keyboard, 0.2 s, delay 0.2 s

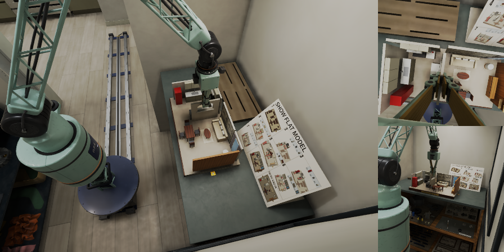R 78 769 633, 3 100 2, 20 1 -98, 6. Base. Camera 949, -1 84 54, 100 1 0

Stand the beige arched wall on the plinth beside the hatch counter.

> d3 f4 w1 j1 x6
